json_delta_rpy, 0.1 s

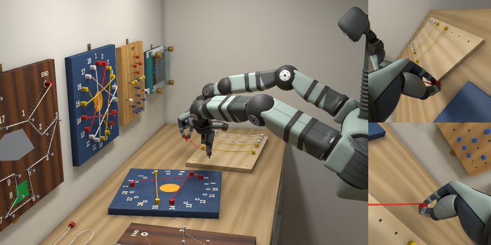R 717 -269 910, 0 0 -100, 100 4 0, 2, tips 12 29 105, 14 49 106, 5 38 53, -8 36 47. L 578 -120 906, 0 0 -100, -12 99 0, 3, tips 13 -28 104, 13 -48 106, 6 -37 53, -8 -36 47. Base. Camera 102 1466 1482, 33 -91 -27, -94 -34 -1

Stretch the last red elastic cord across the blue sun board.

{"right": {"position": {"x": -0.2, "y": 0.3, "z": 0.2}, "grip": 0.00}, "left": {"position": {"x": -0.2, "y": 0.4, "z": 0.1}, "grip": 0.00}, "base": {"forward": -0.4, "left": 7.1, "turn_left": 2.2}}
